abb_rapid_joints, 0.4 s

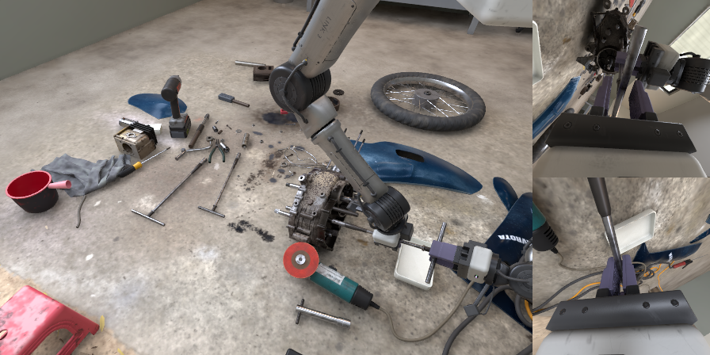R joints -23 26 -52 89 28 -48 -29, 9 -98 174, -24 37 -90, -87 32 36, 8. L joints -15 7 -35 60 -96 72 -22, 52 -12 199, -43 -87 -25, 25 -38 89, 30. Torso joints 10. Base. Camera 541 -349 839, -73 -11 -68, -16 99 0
T_ROB_R: MoveAbsJ [-23.1,25.9,-51.7,89.1,28.1,-48.0,-29.0], vmax, fine, tool0;
T_ROB_R: g_MoveTo 8.4;
T_ROB_L: MoveAbsJ [-14.7,7.2,-34.8,59.5,-95.5,71.5,-21.6], vmax, fine, tool0;
T_ROB_L: g_MoveTo 30.0;
Set_torso [10.1];
Set_base [0.0,0.0,0.0];

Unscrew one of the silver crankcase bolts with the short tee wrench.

T_ROB_R: MoveAbsJ [-23.3,26.2,-51.6,89.3,28.4,-47.8,-29.1], vmax, fine, tool0;
T_ROB_R: g_MoveTo 0.0;
T_ROB_L: MoveAbsJ [-14.8,6.9,-35.1,59.4,-95.7,71.0,-23.1], vmax, fine, tool0;
T_ROB_L: g_MoveTo 0.0;
Set_base [0.0,-0.1,0.0];
